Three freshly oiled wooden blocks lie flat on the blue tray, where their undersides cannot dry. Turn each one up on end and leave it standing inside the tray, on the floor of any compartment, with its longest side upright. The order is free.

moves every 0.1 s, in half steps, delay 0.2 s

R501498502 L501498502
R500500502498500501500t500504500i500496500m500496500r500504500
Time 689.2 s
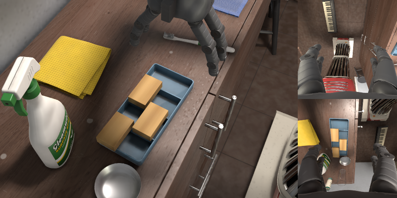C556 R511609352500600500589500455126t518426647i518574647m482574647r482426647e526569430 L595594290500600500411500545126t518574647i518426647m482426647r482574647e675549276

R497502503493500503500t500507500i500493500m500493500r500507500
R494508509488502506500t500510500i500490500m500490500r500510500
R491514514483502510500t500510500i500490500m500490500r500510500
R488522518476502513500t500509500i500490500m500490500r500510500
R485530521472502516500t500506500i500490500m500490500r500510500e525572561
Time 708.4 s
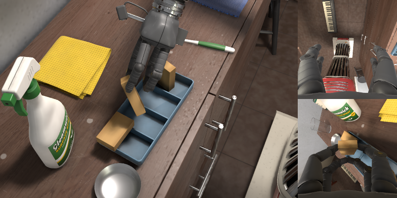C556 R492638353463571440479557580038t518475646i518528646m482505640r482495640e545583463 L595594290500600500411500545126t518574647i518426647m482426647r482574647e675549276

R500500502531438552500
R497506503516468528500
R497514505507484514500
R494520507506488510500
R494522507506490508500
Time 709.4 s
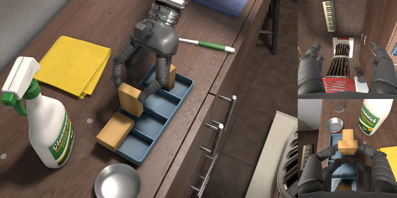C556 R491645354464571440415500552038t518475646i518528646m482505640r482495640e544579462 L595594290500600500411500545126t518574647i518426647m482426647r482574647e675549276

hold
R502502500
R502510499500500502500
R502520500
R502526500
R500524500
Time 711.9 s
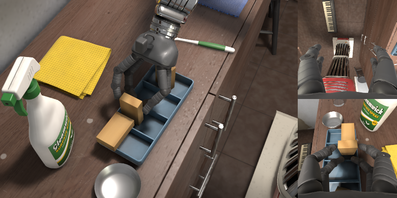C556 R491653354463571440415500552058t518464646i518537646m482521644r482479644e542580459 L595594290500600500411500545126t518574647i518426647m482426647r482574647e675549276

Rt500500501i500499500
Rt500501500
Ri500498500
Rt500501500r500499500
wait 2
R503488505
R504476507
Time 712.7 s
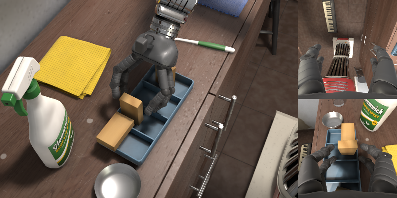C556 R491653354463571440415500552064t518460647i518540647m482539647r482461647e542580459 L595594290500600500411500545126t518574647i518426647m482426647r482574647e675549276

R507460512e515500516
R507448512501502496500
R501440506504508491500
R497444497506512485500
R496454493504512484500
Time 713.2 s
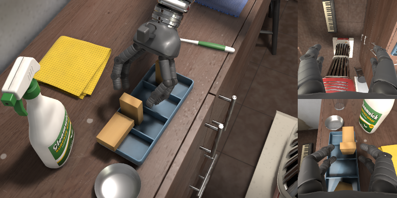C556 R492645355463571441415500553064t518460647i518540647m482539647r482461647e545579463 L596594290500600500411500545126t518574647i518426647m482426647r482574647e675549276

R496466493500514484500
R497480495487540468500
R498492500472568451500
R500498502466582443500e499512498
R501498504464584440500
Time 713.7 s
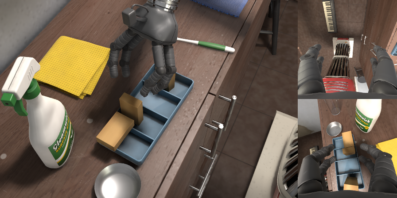C556 R491635354467577446429517568064t518461647i518540647m482539647r482461647e543578461 L595594290500600500411500545126t518574647i518426647m482426647r482574647e675549276

R501498504464584442500
R499498506464586440500
R499498504463586440500e500510500
R500498502463586440500
R501498502464586440500
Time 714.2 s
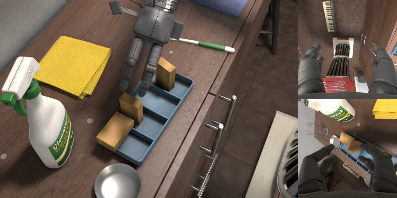C556 R491635354467578446513560579064t518461647i518540647m482539647r482461647e543580461 L596594290500600500411500545126t518574647i518426647m482426647r482574647e675549276

R502498500464584440500e500510502
R502498500464586440500
R500496502464586440500
R500498500464584440500e500510500
R498498500466582443500
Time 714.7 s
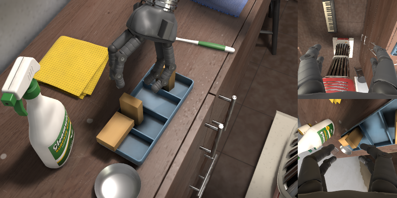C556 R491635354467578446587547514064t518461647i518540647m482539647r482461647e543582461 L595594290500600500411500545126t518574647i518426647m482426647r482574647e675549276

R493502488480554463500
R484508474496522483500
R473518457503512488500
R464524444505512487500
R467520449505510487500
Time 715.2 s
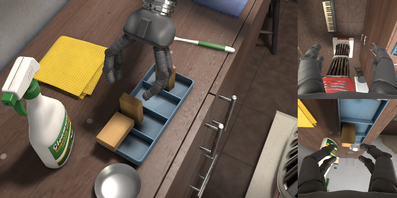C556 R489637351468579448590507456064t518461647i518540647m482539647r482461647e540583457 L596594291500600500411500545126t518574647i518426647m482426647r482574647e675550276

R477512466504508491500
R489504485
hold
hold
R502496500
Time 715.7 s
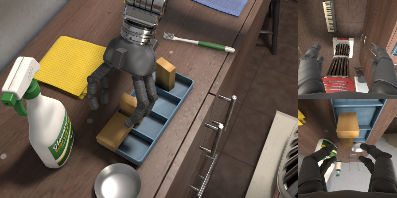C556 R482642341472584453586500449064t518461647i518540647m482539647r482461647e531582443 L595594290500600500411500545126t518574647i518426647m482426647r482574647e675550276

hold
hold
R500506500t500504500i500496500m500497500r500504500
R500518500t500505500i500495500m500496500r500505500
R500530502t500501500i500499500m500499500r500501500
R500538502498500500500t500508498i500489498m500488498r500511498
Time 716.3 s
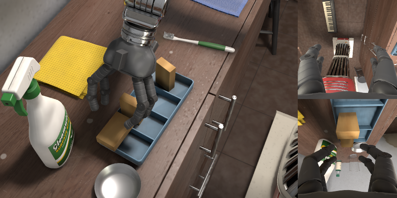C556 R482644340471583453586501449058t518464647i518537647m482537647r482463647e531582443 L595594290500600500411500545126t518574647i518426647m482426647r482574647e675550276

R500536502t500501500i500499500m500499500r500501500
R501532502t500505499i500493499m500494499r500507499
R502522500t500498501i500503501m500504501r500497501
R500512500
R500504502
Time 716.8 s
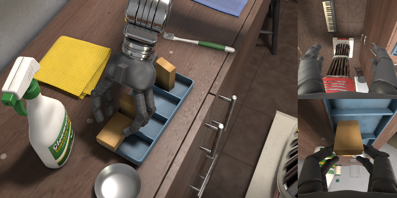C556 R482653340472583452586500449048t518468646i518532646m482531646r482469646e530583442 L595594290500600500411500545126t518574647i518426647m482426647r482574647e675550276

Rr500498500
R502498500t500499500
hold
Rt500502500i500498500m500498500r500502500
Rt500506500i500495500m500495500r500506500
Rt500509500i500491500m500491500r500509500
Rt500511500i500489500m500489500r500511500
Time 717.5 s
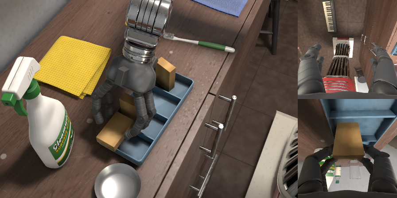C556 R482654340472583452586500449052t518466647i518534647m482534647r482466647e530583441 L595594290500600500411500545126t518574647i518426647m482426647r482574647e675550276

Ri500492500m500488500r500511500
Rt500507498i500489497m500491498r500508498
Rt500520492i500468488m500476489r500524489
Rt500533483i500453474m500463477r500537477
R500496502t500536481i500450471m500466477r500535477
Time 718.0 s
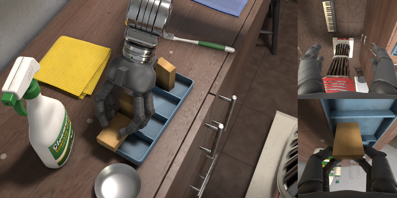C556 R482654340472583452586500449040t518473647i518529647m482519646r482481646e530583441 L595594290500600500411500545126t518574647i518426647m482426647r482574647e675550276

R501486502t500538481i500447470m500474484r500526484
R502474500m500475485
R505462497505500503500
R508452494511500507500
R515452487518500512500
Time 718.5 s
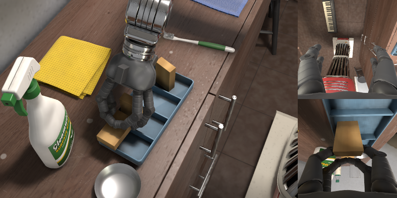C556 R482652340472583452586500449038t518475646i518529647m482505639r482495639e530583442 L595594290500600500411500545126t518574647i518426647m482426647r482574647e675550276

R523456481525500516500
R526458477528500519500e480488452
R526460477530500519500e476486443
R526458475530500521500e476486437
R526462477532500522500e479488431
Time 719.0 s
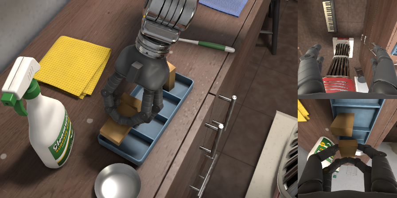C556 R486641337462587468585519451038t518475646i518529647m482505640r482496639e528581435 L595594290500600500411500545126t518574647i518426647m482426647r482574647e675549276

R523462479530500519500e481484430
R523462479528500519500
R520468484521500515500
R514480491518494510500
R507488496534464506500
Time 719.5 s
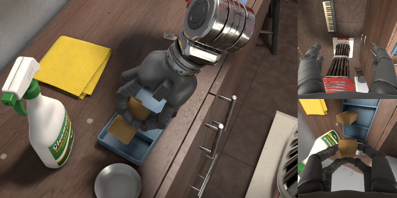C556 R493630331444583494578550462038t518475646i518529647m482505640r482496639e522576415 L595594290500600500411500545126t518574647i518426647m482426647r482574647e675549276

R502494499552430504500
R500498502563412502500
R501498502565410503500
R501498502563412502500e500490500 Le500500500
R502498500559418501500
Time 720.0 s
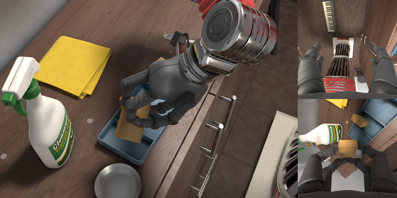C556 R494628330442581498580557517038t518475646i518529647m482505640r482496639e522575413 L595594290500600500411500545126t518574647i518426647m482426647r482574647e675549276

R502502500542450504500
R502510500526482504500
R505520497523498505500
R505526495529502509500
R506530493532502512500
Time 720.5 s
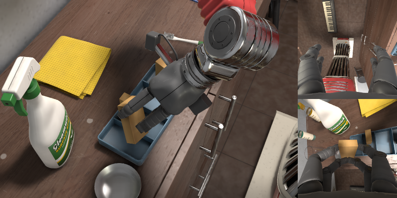C556 R494630330440580504552535578038t518475646i518529647m482505640r482496639e522574407 L595594290500600500411500545126t518574647i518426647m482426647r482574647e675549276

R506532493534502512500
R507534496534502512500
R507534496534504512500e510506422
R505532495533504510500
R505528495531502509500
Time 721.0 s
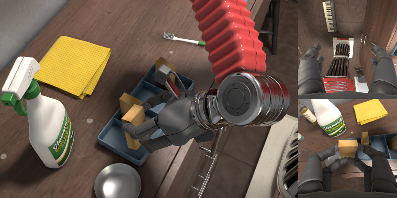C556 R495638329434570526551516585038t518475646i518529647m482505640r482496639e522575392 L595594290500600500411500545126t518574647i518426647m482426647r482574647e675549276

R505520497525500508500
R504514501517500506500
R502506500
hold
R501496502500500500500
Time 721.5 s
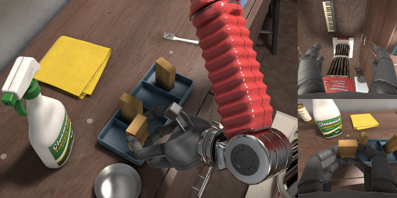C556 R496645328430556544552498585038t518475646i518529647m482505640r482496639e525578376 L595594290500600500411500545126t518574647i518426647m482426647r482574647e675550276

hold
R501498502
R500504502
R500510502501500502500
R499520504
R499526504501500504500
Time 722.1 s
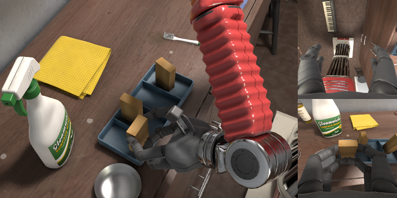C556 R496646328429555544552497585038t518475646i518529647m482505640r482496639e525578375 L595594290500600500411500545126t518574647i518426647m482426647r482574647e675550276

R500524502
R501520502
R501512502
R500506502
hold
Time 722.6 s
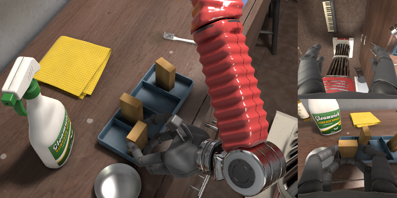C556 R495653328428553545552498585038t518475646i518529647m482505640r482496639e526582373 L595594290500600500411500545126t518574647i518426647m482426647r482574647e675550276

hold
Rt500528488i500457480m500480488r500520488
Rt500510497i500484496m500493497r500507497
Rt500499500i500500501m500500501r500501500
Rm500501500r500500499
Ri500501500r500500499
Rt500500499m500500499r500500499
Rt500498500i500502499m500502500r500498500
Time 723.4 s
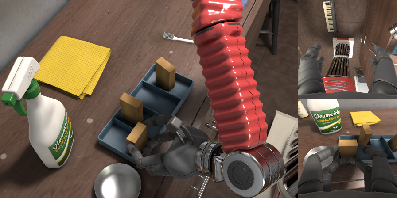C556 R495654328428553545552498585043t518473646i518531648m482507641r482494640e526582373 L595594290500600500411500545126t518574647i518426647m482426647r482574647e675550276

Rt500493500i500505499m500511503r500489503
Rt500489500i500509499m500522505r500478505
Rt500489501i500510500m500525505r500474506
Rt500492500i500507500m500521503r500478503
Rt500497500i500503500m500513501r500487501
Rt500501500i500499500r500491501
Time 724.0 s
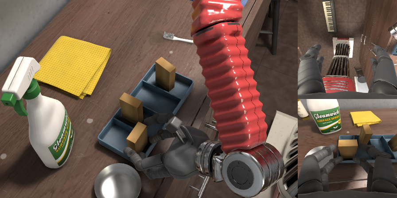C556 R495654328428553545552498585061t518462646i518539647m482526645r482475645e526583373 L595594290500600500411500545126t518574647i518426647m482426647r482574647e675550276

Ri500498500r500496500
Ri500497500r500498500
Ri500498500
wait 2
R504490499t500496500i500503500m500504500r500497500
R509482498t500493500i500507500m500508500r500493500
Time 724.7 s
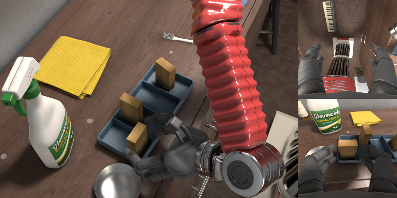C556 R495654328428553545552498585063t518461647i518540647m482539646r482461646e526583373 L595594290500600500411500545126t518574647i518426647m482426647r482574647e675550276

R513468495t500490500i500510500m500511500r500490500
R519456490t500489500i500511500m500511500r500489500
R526440484t500489500i500511500m500511500r500488500
R536428479t500489500i500511500m500511500r500488500e508458483
R543420475t500489500i500512500m500512500r500488500e515440473
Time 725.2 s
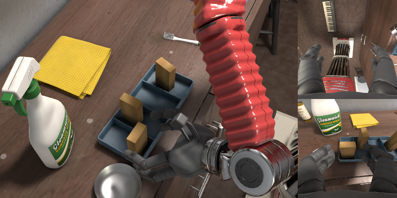C556 R498648327428553545552498586082t518451647i518549647m482549646r482451646e526580373 L595594290500600500411500545126t518574647i518426647m482426647r482574647e675550276

R547416474t500488500i500512500m500512500r500489500e522432468
R545418473t500488500i500512500m500512500r500489500e529424464
R538432478t500490500i500511500m500511500r500489500e525442473
R526450484r500493500e516466485
R518468492e510480490
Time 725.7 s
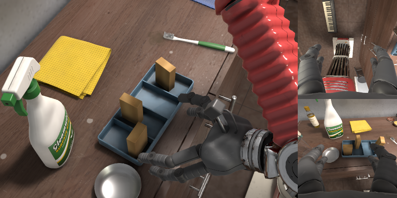C556 R509628320428553545552498586120t519432647i518567647m482567647r482433647e531564366 L596594290500600500411500545126t518574647i518426647m482426647r482574647e675550276

R509482498e508486494
Re503496497
hold
hold
hold
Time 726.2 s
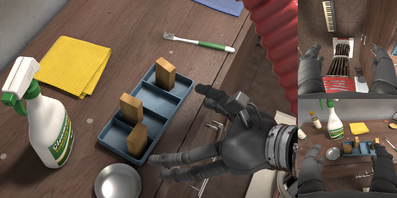C556 R513620317428553545552498585126t519426647i518574647m482574647r482426647e533558364 L595594290500600500411500545126t518574647i518426647m482426647r482574647e675550276

hold
hold
hold
hold
hold
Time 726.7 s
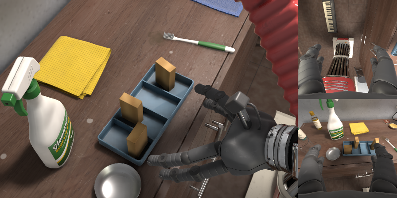C556 R513620317428553545552498585126t519426647i518574647m482574647r482426647e533558364 L595594290500600500411500545126t518574647i518426647m482426647r482574647e675550276

hold
hold
hold
hold
hold
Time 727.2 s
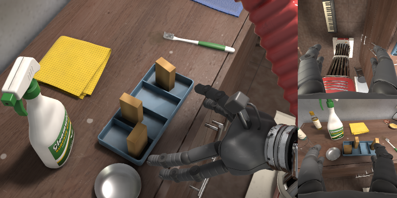C556 R513620317428553545552498585126t519426647i518574647m482574647r482426647e533558364 L595594290500600500411500545126t518574647i518426647m482426647r482574647e675550276

done
